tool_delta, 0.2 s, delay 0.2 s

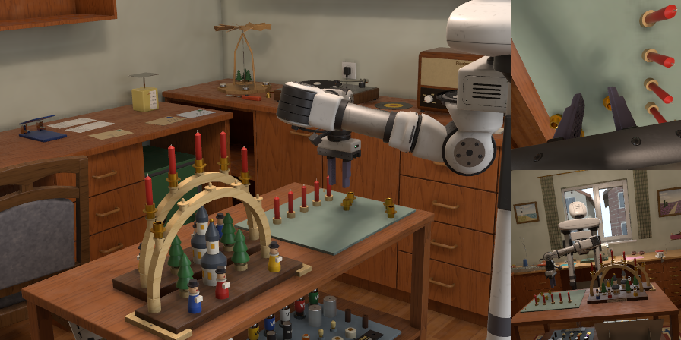R 210 596 1907, 0 100 -1, -76 1 65, 34. Base. Camera 706, -1 28 96, 100 3 0

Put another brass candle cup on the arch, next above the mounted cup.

R440515540499499500500 B500500500
